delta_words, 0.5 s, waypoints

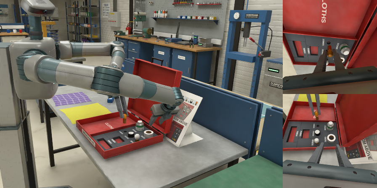R 86 540 1191, -25 75 61, 92 0 38, 47. L -89 570 1348, 26 94 -24, 67 0 74, 23. Base. Camera 1513, 1 31 95, 100 -2 0

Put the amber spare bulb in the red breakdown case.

R right 0 tipaway 0 L right 4 down 37 near 9 tipnear 1 cw 1 tipright 1 close 3 B500500500
